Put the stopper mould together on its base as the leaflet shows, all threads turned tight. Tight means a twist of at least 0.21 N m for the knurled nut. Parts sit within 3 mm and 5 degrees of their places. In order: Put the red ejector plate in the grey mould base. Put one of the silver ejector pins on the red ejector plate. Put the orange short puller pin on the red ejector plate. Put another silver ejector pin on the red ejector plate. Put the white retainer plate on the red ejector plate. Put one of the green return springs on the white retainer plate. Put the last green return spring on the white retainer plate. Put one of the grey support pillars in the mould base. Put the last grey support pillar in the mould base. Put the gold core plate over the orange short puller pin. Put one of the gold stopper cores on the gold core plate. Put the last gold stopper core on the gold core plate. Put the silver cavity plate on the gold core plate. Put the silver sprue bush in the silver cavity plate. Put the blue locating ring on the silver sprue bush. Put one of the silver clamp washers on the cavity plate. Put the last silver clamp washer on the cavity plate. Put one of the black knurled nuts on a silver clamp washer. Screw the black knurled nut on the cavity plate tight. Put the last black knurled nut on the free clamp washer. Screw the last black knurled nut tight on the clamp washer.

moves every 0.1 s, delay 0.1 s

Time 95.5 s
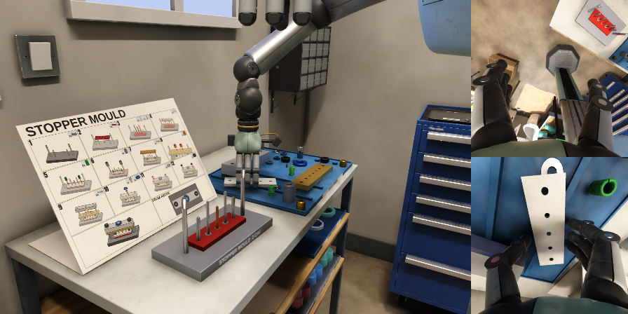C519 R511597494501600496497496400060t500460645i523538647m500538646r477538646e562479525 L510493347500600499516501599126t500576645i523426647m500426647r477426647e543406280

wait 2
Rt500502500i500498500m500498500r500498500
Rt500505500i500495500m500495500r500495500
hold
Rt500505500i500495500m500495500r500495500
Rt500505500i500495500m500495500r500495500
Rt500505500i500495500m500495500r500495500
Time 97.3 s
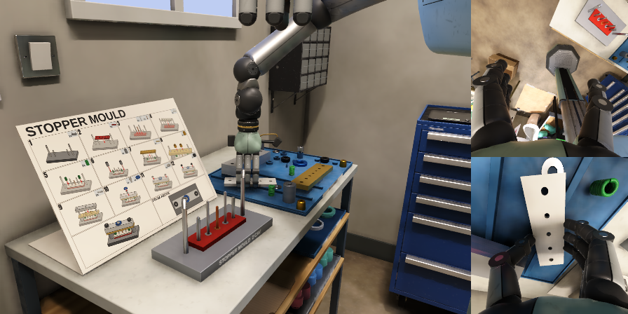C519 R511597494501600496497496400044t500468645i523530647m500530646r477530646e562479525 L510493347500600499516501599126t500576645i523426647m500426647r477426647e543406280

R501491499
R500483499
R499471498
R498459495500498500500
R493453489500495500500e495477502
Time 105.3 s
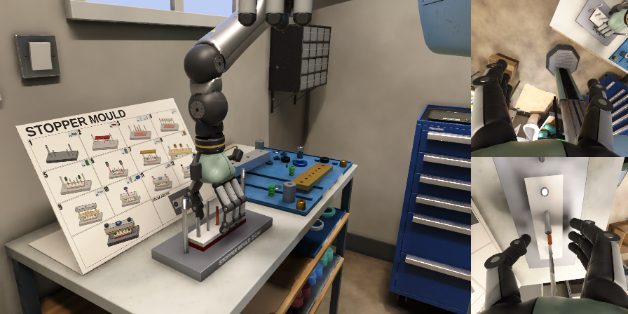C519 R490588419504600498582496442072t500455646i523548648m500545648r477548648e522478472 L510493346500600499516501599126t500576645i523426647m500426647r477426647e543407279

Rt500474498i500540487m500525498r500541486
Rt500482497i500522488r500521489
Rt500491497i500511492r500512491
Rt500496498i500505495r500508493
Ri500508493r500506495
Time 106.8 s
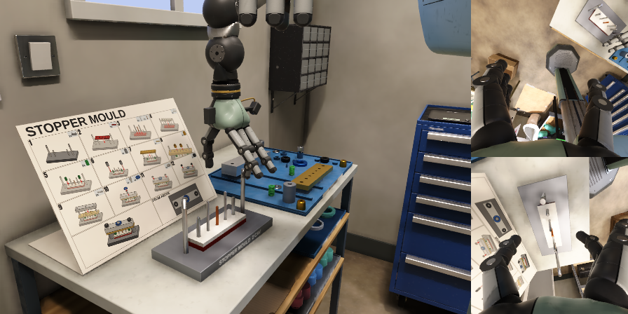C519 R500563435503600497569496428087t500444645i523601631m500549646r477603629e531462499 L510493346500600499516501599126t500576645i523426647m500426647r477426647e543407279

R529499547500516499500t500508500m500488500
R529500547500516500500t500509500m500488500
R530501546499516500500t500509500m500488500
R530503547499516499500t500509500m500488500e543498537
R528512544500515499500t500509500m500489500
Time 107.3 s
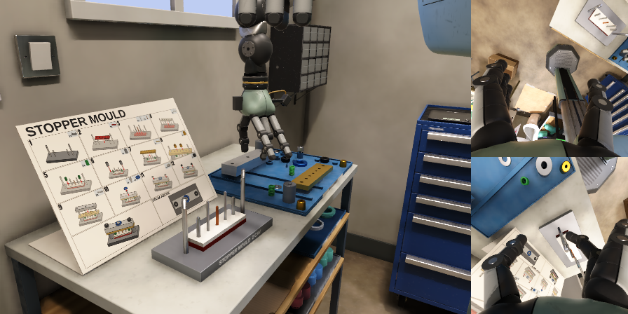C519 R517563460502600495543494410059t500454645i523601631m500531647r477603629e554462523 L510493346500600499516501599126t500576645i523426647m500426647r477426647e543407279

R524525537500513499500t500509500m500495500
R518535528499510500500t500510500m500496500
R511540518500506500500t500511500
R506537509500503500500t500512500
R503528503t500503499m500496499
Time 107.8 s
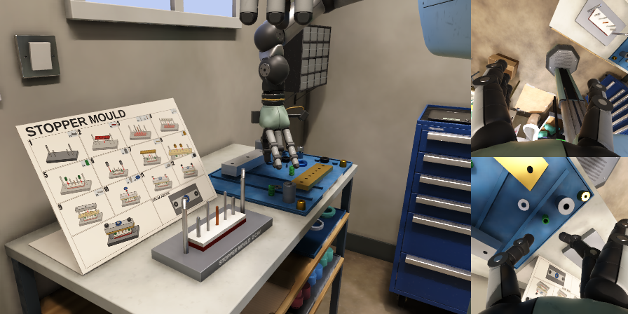C519 R527580476502600493526493404037t500468645i523601631m500523647r477603629e566470529 L511493347500600499516501599126t500576645i523426647m500426647r477426647e543407280

R502518501t500508498i500499500m500486496r500496503
R502511500t500503499i500502498m500501500r500500501
R501505499t500503499i500502498m500499500
R501501499t500502501i500503498m500507502
Ri500504496
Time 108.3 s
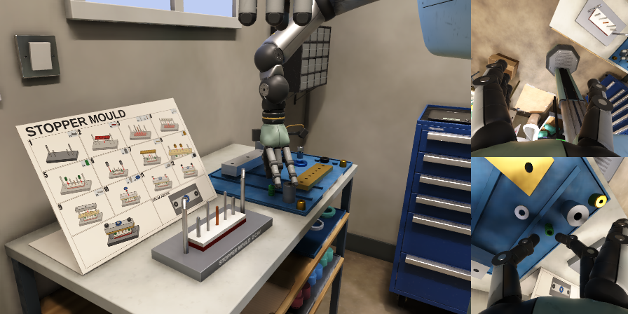C519 R527588476502600493525493403026t500474644i523599632m500518646r477602630e565473528 L511493347500600499516501599126t500576645i523426647m500426647r477426647e543407280

Ri500503497
Rt500501500
hold
hold
R501499499
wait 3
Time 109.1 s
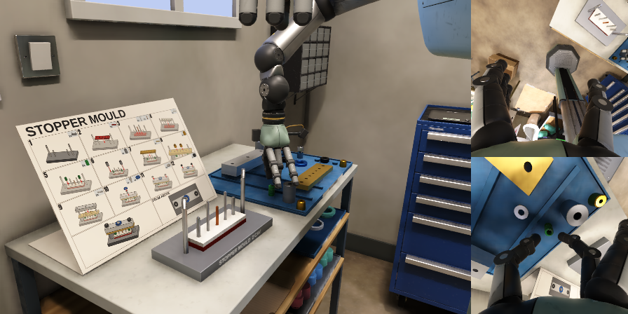C519 R527587476502600493525493403028t500476645i523602629m500522647r477602629e565473528 L510493347500600499516501599126t500576645i523426647m500426647r477426647e543407280

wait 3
R501506498501500500500e494501496
R501512498e492504494
R500514499e493507494
R501514499
R501509500
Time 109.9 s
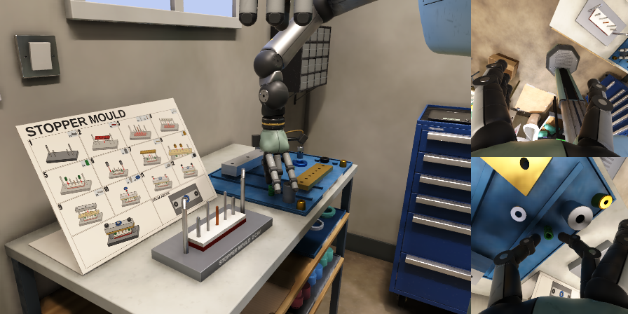C519 R527593476502600494525494403028t500476645i523602629m500522647r477602629e562476526 L510493346500600499516501599126t500576645i523426647m500426647r477426647e543407280

R501504500
R502502500
hold
hold
R500499499
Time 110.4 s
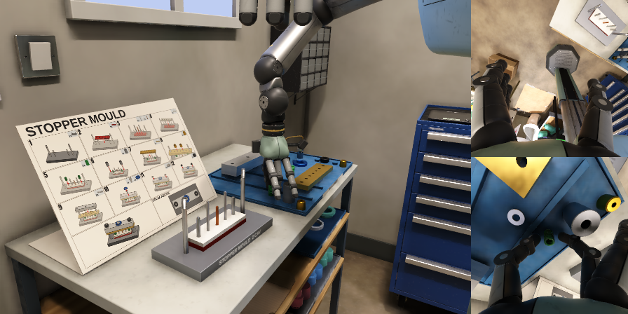C519 R527595476502600494525494403028t500476645i523602629m500522647r477602629e562477526 L511493347500600499516501599126t500576645i523426647m500426647r477426647e543407280

Rt500502500m500498500
Rt500505500m500495500
hold
Rt500505500m500495500
Rt500505500m500495500
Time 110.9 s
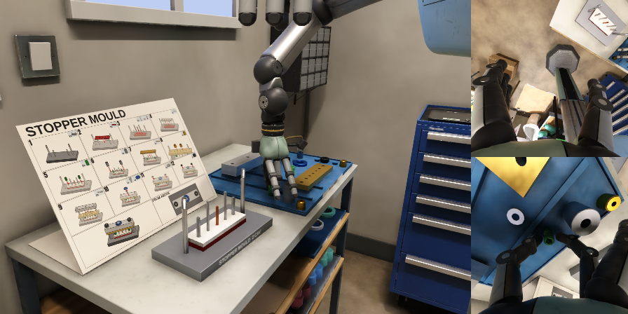C519 R527595476502600494525494403019t500481645i523602629m500517647r477602629e562477526 L510493347500600499516501599126t500576645i523426647m500426647r477426647e543407280

Rt500505500m500495500
Rt500499500m500498500
Rt500503499i500499501m500495498r500499501
Rt500505498i500494505m500491496r500495504
Rm500492497r500494505
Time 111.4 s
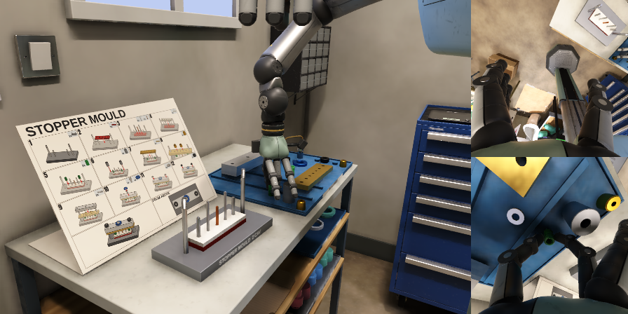C519 R527595476502600494525494403014t500482645i523601630m500514646r477601631e562477526 L510493347500600499516501599126t500576645i523426647m500426647r477426647e543407280

Rt500507498i500494505r500494505
Ri500494505r500494505
Rt500506498i500493505r500493505
R501498500i500493505m500492497r500493504
R501491500i500494504r500493504
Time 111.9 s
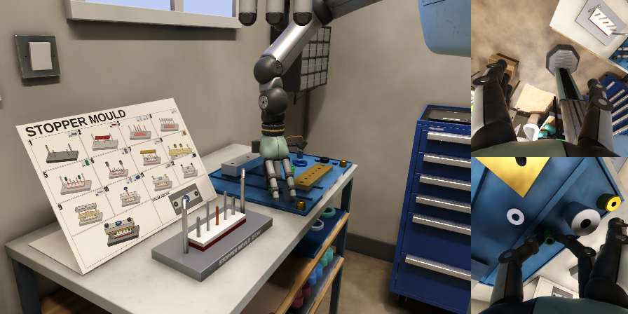C519 R527595476502600494525494403014t500483645i523591638m500514646r477590638e562477526 L510493347500600499516501599126t500576645i523426647m500426647r477426647e543407280

R501482499i500495503r500493504
R500470499
R497460497
R492453493501498501500i500497501r500497501e495476501
R486451489501495500500e488475497
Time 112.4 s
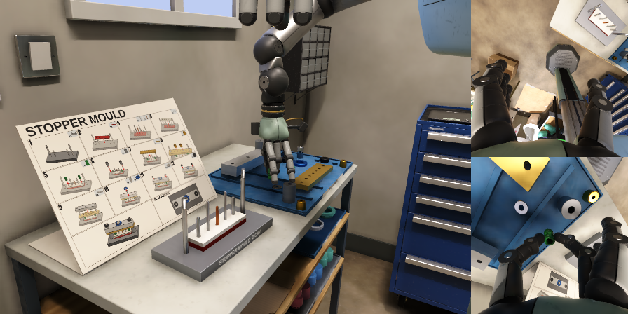C519 R525577474501600494526494404014t500483645i523585642m500514646r477583642e564468528 L511493347500600499516501599126t500576645i523426647m500426647r477426647e543407280

R477456481501493500500i500497501
R469466475502491500500
R462480470502489500500
R457491466502488501500
R459498463501487501500
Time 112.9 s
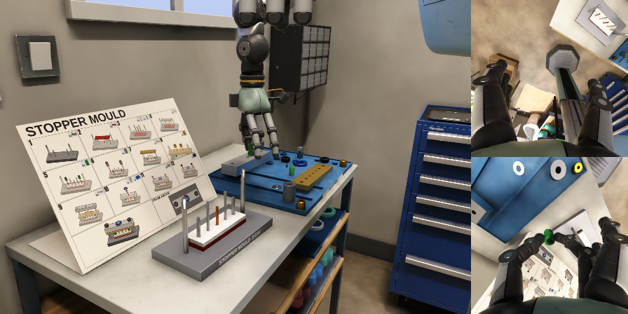C519 R507562461501600497543497410014t500483645i523582643m500514646r477582643e546462516 L510493346500600499516501599126t500576645i523426647m500426647r477426647e543407280

R462501461501486501500
R467503458501486500500e463500453
R471503455501487500500
R477502451500487500500
R483502449499487500500
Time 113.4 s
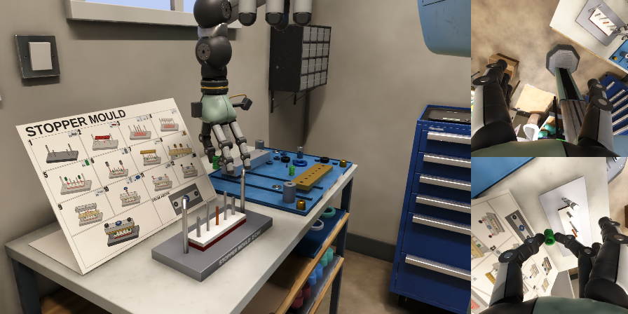C519 R488564437502600499565498424014t500483645i523582643m500514646r477582643e527462491 L510493346500600499516501599126t500576645i523426647m500426647r477426647e543407280

R489503447499487499500
R493503447499488499500
R496504453498489499500
R497506462498491500500
R499511475499494500500
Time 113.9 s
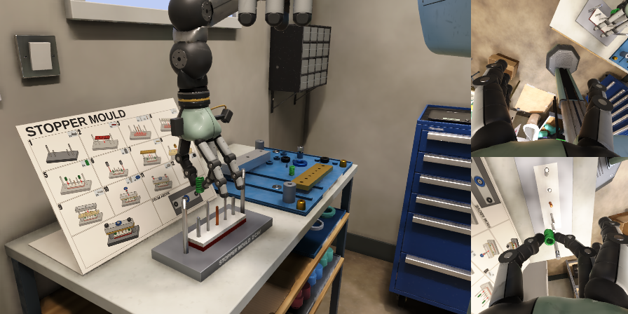C519 R483567410505600498580495440014t500483645i523582643m500514646r477582643e519466467 L510493346500600499516501599126t500576645i523426647m500426647r477426647e543407280

R500514489
R500512497
R501506500e499501494
R501502501
R501500501499499501500
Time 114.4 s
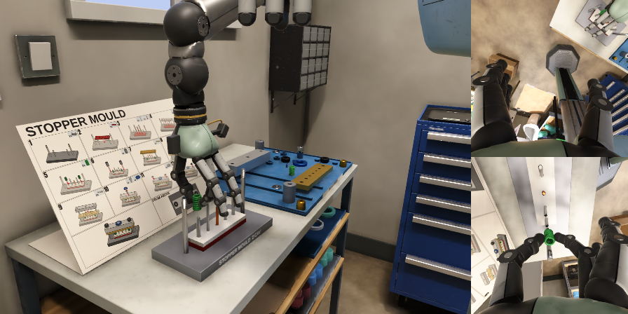C519 R482572407505600498581495442014t500483645i523582643m500514646r477582643e519468462 L510493346500600499516501599126t500576645i523426647m500426647r477426647e543406280

hold
R502499501500500500500
hold
hold
hold
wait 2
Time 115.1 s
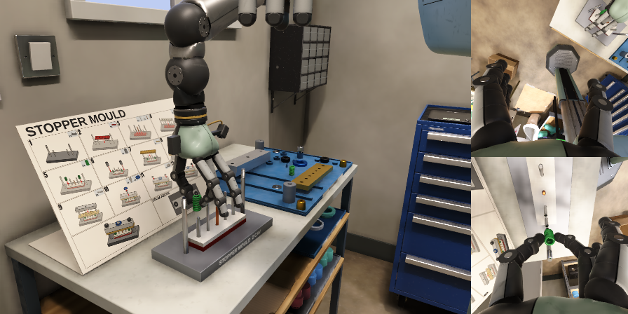C519 R482572407505600497582494442014t500483645i523582643m500514646r477582643e519468462 L510493346500600499516501599126t500576645i523426647m500426647r477426647e543406280

hold
R502499502
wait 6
R501503503500500498500
R501508504500500497500
R502509503
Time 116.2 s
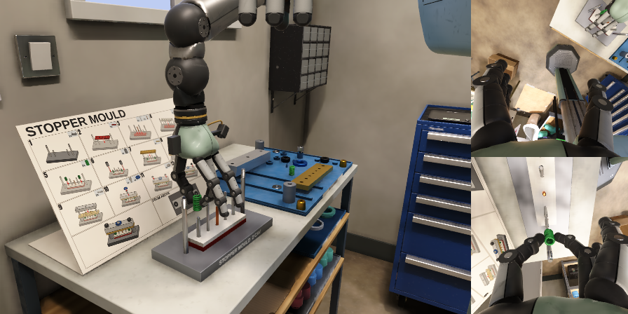C519 R482573408507600497581493442014t500483645i523582643m500514646r477582643e519469461 L510493346500600499516501599126t500576645i523426647m500426647r477426647e543406280

R501508502500500499500
R501508502
R502509501
R502514501
R501519501
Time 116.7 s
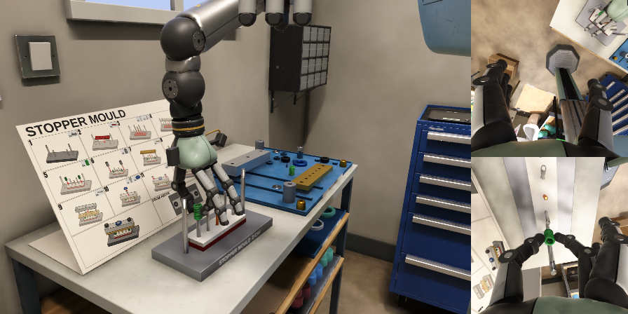C519 R482579408509600497581492442014t500483645i523582643m500514646r477582643e519473459 L510493346500600499516501599126t500576645i523426647m500426647r477426647e543406280

R501517501
R502513501
R501508501
R502505501
hold
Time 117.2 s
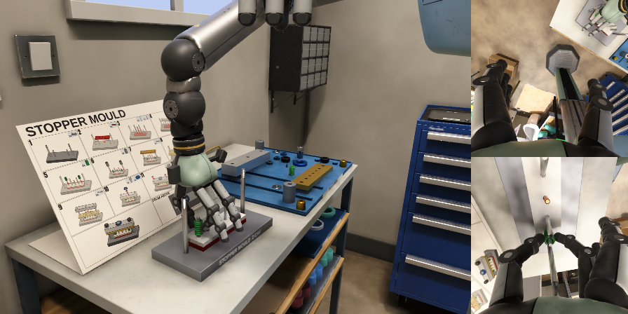C519 R482587408509600497581492442014t500483645i523582643m500514646r477582643e520477457 L510493346500600499516501599126t500576645i523426647m500426647r477426647e543406280

R501499501
hold
hold
Rt500504498m500494498
Rt500501499m500498499
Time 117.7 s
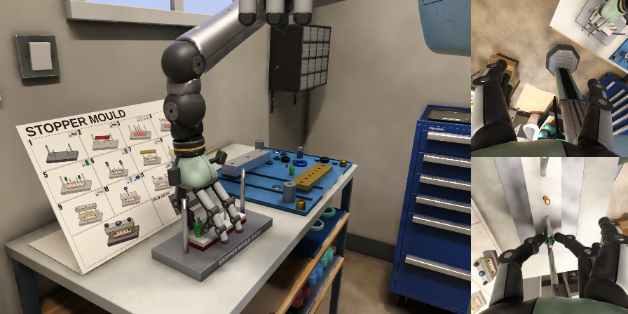C519 R482587408508600497581492442014t500483645i523582643m500514646r477582643e520477457 L510493346500600499516501599126t500576645i523426647m500426647r477426647e543406280

Rt500499500m500501500
hold
Rt500499500m500501500
Rt500499500
Rt500497500m500503500
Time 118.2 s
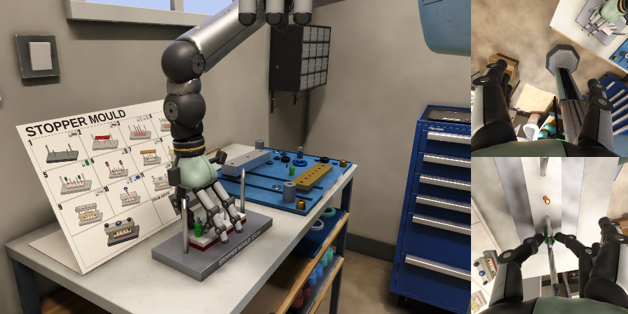C519 R482587408508600497581492442017t500482645i523582643m500516647r477582643e520477457 L510493346500600499516501599126t500576645i523426647m500426647r477426647e543406280

Rt500495500i500507496m500505500r500507497
Ri500512493m500505500r500514492
Ri500512492r500515491
Ri500510493r500512491
Ri500508494r500508494
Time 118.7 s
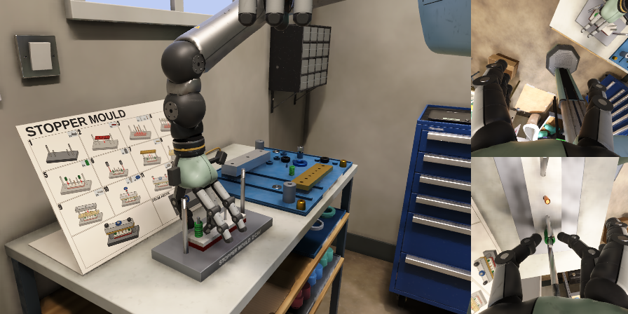C519 R482587408508600497581492442027t500477645i523593636m500522647r477596634e520477457 L510493346500600499516501599126t500576645i523426647m500426647r477426647e543406280

hold
Ri500504497r500503498
R501498501i500504497r500504497
R502491501r500502498
R502482502i500501499
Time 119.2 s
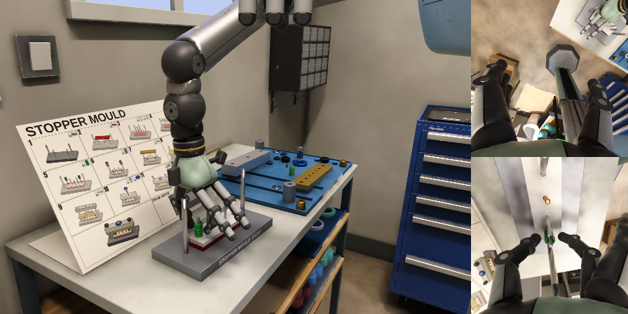C519 R482586408508600497581492442028t500477645i523602629m500522647r477602630e520476458 L510493346500600499516501599126t500576645i523426647m500426647r477426647e543406280

R502469505r500501499
R502459511501500501500r500503497
R504458523
R505463535500500502500
R506478546500500502500e509480543
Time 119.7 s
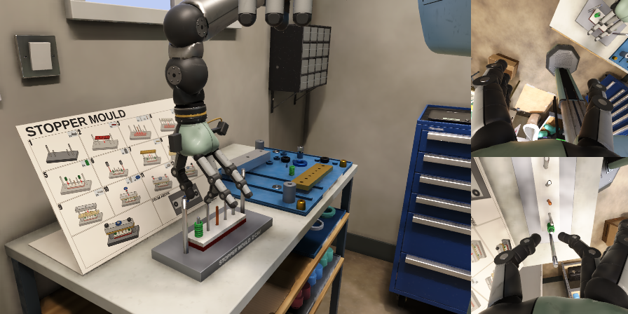C519 R483568416507600498581494442028t500477645i523602629m500522647r477601631e520464473 L510493346500600500516501599126t500576645i523426647m500426647r477426647e543406280

R507493552501500502500
R511503554501500502500
R516507553500500502500
R520508551500501502500
R524508549
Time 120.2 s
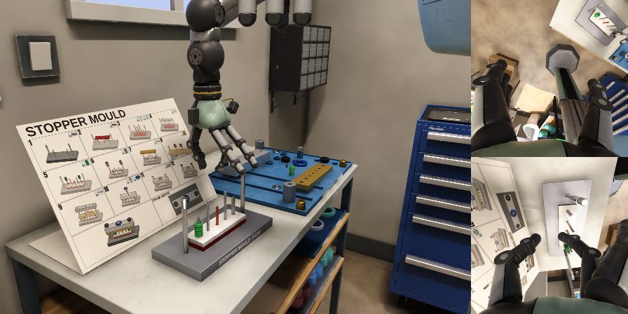C519 R489567443502600499581498442028t500477645i523602629m500522647r477601631e531461498 L510493346500600499516501599126t500576645i523426647m500426647r477426647e543406279

R529508548
R531508546
R532509545e532499535
R533509544e532498531
R534508543
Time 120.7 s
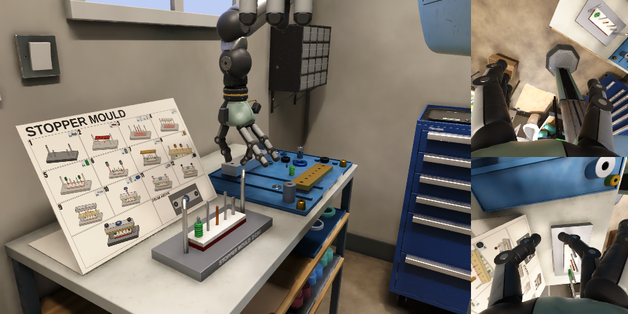C519 R506572469502600499581498442028t500477645i523602629m500522647r477601631e549462519 L511493346500600499516501599126t500576645i523426647m500426647r477426647e543407279

R535507541499500499500
R537508541
R537508541
R537508541500500499500
R536508540
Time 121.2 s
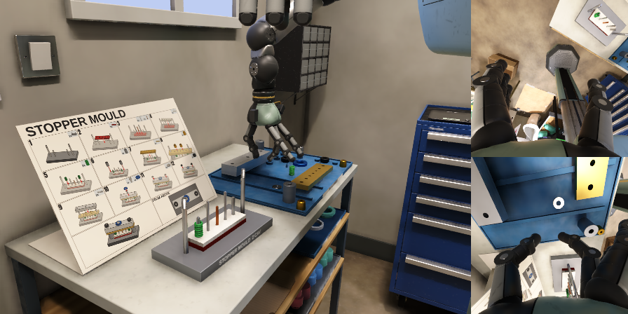C519 R525576492503600498581496442028t500477645i523602629m500522647r477601631e573463533 L511493347500600499516501599126t500576645i523426647m500426647r477426647e543407279

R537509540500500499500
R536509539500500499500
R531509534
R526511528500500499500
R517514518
